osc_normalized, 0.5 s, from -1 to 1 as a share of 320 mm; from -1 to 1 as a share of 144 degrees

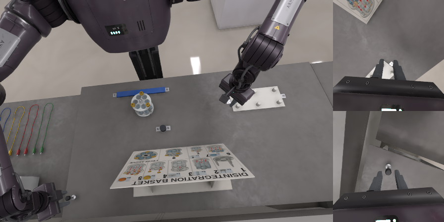R 599 -387 74, 0 0 -100, -94 -35 0, 33. L 330 337 157, 0 0 -100, -84 -54 0, 25. Base. Camera 605 92 790, -40 -2 -92, 14 99 -9

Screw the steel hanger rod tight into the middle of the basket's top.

[-0.001, 0.000, -0.112, 0.000, 0.000, 0.000, 0.41, 0.000, 0.000, 0.000, 0.000, 0.000, 0.000, 0.55, 0.000, 0.000, 0.000]
